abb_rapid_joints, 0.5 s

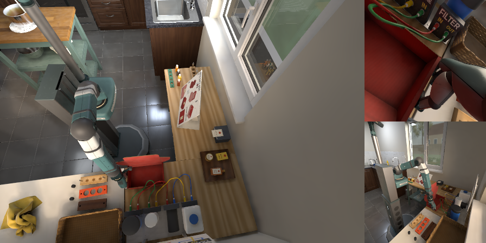R joints 74 61 104 2 17, 211 -436 790, 6 43 -90, 2 -90 -43, 25, tips 18 19 106, 16 75 107, 6 44 74. Torso joints 746. Base. Camera 512 -613 2037, 8 44 -89, 100 -6 6
MoveAbsJ [74.0,61.4,104.4,2.1,17.1], vmax, fine, tool0;
g_MoveTo 25.2;
Set_thumb [17.8,18.9,105.8];
Set_index [16.4,74.7,107.1];
Set_middle [6.4,43.5,74.2];
Set_torso [746.4];
Set_base [0.0,0.0,0.0];

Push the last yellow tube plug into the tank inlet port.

MoveAbsJ [76.3,60.7,105.7,1.5,15.7], vmax, fine, tool0;
g_MoveTo 22.5;
Set_thumb [16.2,18.9,106.8];
Set_index [16.5,74.4,107.9];
Set_middle [6.4,43.6,74.8];
